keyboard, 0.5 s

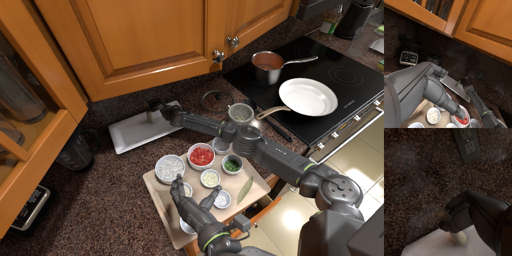R -237 722 695, -92 38 11, 12 0 99, 21, tips 13 21 105, 18 54 106, 3 55 106, -10 53 102, -24 58 92. L -4 484 208, 18 40 90, 97 8 -23, 81, tips 13 10 103, 18 -89 104, 3 -89 105, -11 -90 102, -24 -88 86. Camera 1752, -3 79 61, 100 4 0

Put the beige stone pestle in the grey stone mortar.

R> d5 r22 s4 x18 thumb 2 20 -8 index -1 -9 -4 middle 0 -4 -2 ring 0 -4 -2 little 0 -6 0
